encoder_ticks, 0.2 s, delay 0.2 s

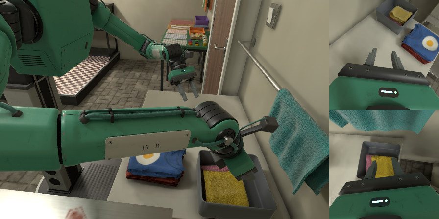R joints 75 59 -85 86 82 -45 10, 735 -379 180, 53 26 -80, 32 -94 -10, 44. L joints 47 29 -60 109 46 -58 8, 601 -13 171, 44 -60 -67, -84 -54 -7, 44. Torso joints 686. Base. Camera 561 -734 571, -8 83 -55, 99 11 3
2901,2719,1078,3026,2982,1540,2165,44,2579,2383,1363,3286,2570,1389,2133,44,686,0,0,2048

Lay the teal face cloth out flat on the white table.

2850,2760,1129,3003,3096,1651,1968,44,2562,2283,1390,3190,2456,1487,2175,44,686,0,0,2048
